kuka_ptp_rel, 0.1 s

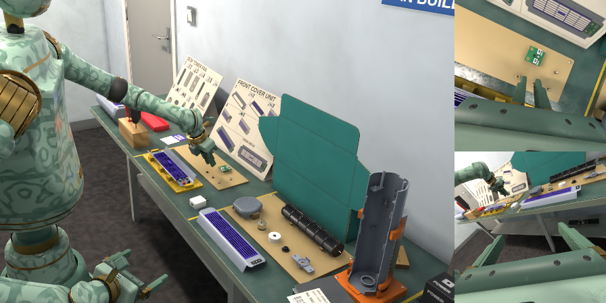R joints -33 33 2 102 -62 47 -116, 295 -255 74, 66 71 -25, 68 -71 -20, 110. L joints 52 33 -67 78 56 -85 -81, 572 268 69, 38 20 -90, 47 -88 0, 16. Torso joints 373. Base. Camera 279 -1115 814, 22 87 -44, 97 -24 2

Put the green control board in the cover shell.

L: PTP_REL {A1 0.83, A2 -0.40, A3 -0.30, A4 -2.75, A5 0.65, A6 2.89, A7 -5.53}
